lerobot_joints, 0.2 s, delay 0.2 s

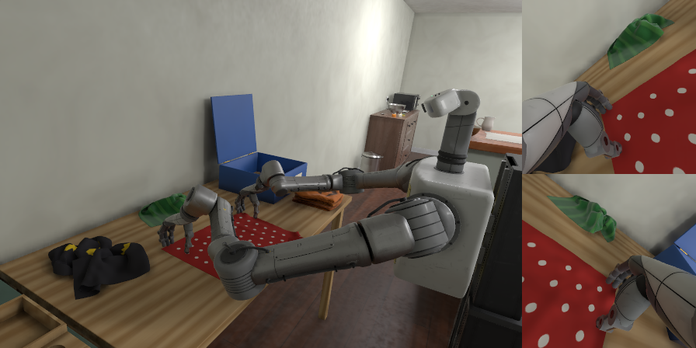R joints 55 42 -55 93 35 -77 66, 758 -199 808, -2 0 -100, 99 -13 -2, 66, tips 12 9 134, 25 92 135, 6 92 135, -12 93 131. L joints 58 37 -54 82 38 -69 52, 801 174 808, 0 1 -100, -100 5 0, 66, tips 12 -10 134, 25 -92 135, 6 -93 135, -11 -93 131. Torso joints 623. Base. Camera 62 974 1426, 46 -84 -31, -86 -50 7
{"right_j1.pos": 54.8, "right_j2.pos": 42.0, "right_j3.pos": -55.4, "right_j4.pos": 93.2, "right_j5.pos": 35.3, "right_j6.pos": -76.8, "right_j7.pos": 65.9, "right_grip.pos": 64, "right_thumb_x.pos": 11.8, "right_thumb_y.pos": 9.4, "right_thumb_z.pos": 134.2, "right_index_x.pos": 24.8, "right_index_y.pos": 92.2, "right_index_z.pos": 135.3, "right_middle_x.pos": 6.1, "right_middle_y.pos": 92.0, "right_middle_z.pos": 135.0, "right_ring_x.pos": -11.6, "right_ring_y.pos": 92.6, "right_ring_z.pos": 131.4, "left_j1.pos": 57.6, "left_j2.pos": 36.8, "left_j3.pos": -54.0, "left_j4.pos": 82.4, "left_j5.pos": 38.0, "left_j6.pos": -68.8, "left_j7.pos": 51.6, "left_grip.pos": 64, "left_thumb_x.pos": 11.9, "left_thumb_y.pos": -9.7, "left_thumb_z.pos": 133.6, "left_index_x.pos": 24.6, "left_index_y.pos": -92.2, "left_index_z.pos": 135.5, "left_middle_x.pos": 6.5, "left_middle_y.pos": -92.5, "left_middle_z.pos": 135.1, "left_ring_x.pos": -11.5, "left_ring_y.pos": -92.7, "left_ring_z.pos": 131.3, "t1.pos": 622.9, "forward.pos": 0.0, "left.pos": 0.0, "turn_left.pos": 0.0}

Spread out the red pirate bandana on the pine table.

{"right_j1.pos": 54.3, "right_j2.pos": 41.7, "right_j3.pos": -55.6, "right_j4.pos": 92.8, "right_j5.pos": 34.6, "right_j6.pos": -76.2, "right_j7.pos": 66.0, "right_grip.pos": 64, "right_thumb_x.pos": 11.6, "right_thumb_y.pos": 9.3, "right_thumb_z.pos": 134.1, "right_index_x.pos": 24.8, "right_index_y.pos": 92.8, "right_index_z.pos": 135.3, "right_middle_x.pos": 6.1, "right_middle_y.pos": 92.1, "right_middle_z.pos": 135.0, "right_ring_x.pos": -11.6, "right_ring_y.pos": 92.7, "right_ring_z.pos": 131.4, "left_j1.pos": 57.1, "left_j2.pos": 36.5, "left_j3.pos": -54.2, "left_j4.pos": 82.0, "left_j5.pos": 37.4, "left_j6.pos": -68.0, "left_j7.pos": 51.7, "left_grip.pos": 64, "left_thumb_x.pos": 11.7, "left_thumb_y.pos": -9.5, "left_thumb_z.pos": 133.6, "left_index_x.pos": 24.6, "left_index_y.pos": -92.4, "left_index_z.pos": 135.5, "left_middle_x.pos": 6.4, "left_middle_y.pos": -92.6, "left_middle_z.pos": 135.1, "left_ring_x.pos": -11.4, "left_ring_y.pos": -92.9, "left_ring_z.pos": 131.4, "t1.pos": 622.9, "forward.pos": 0.0, "left.pos": 0.0, "turn_left.pos": 0.0}
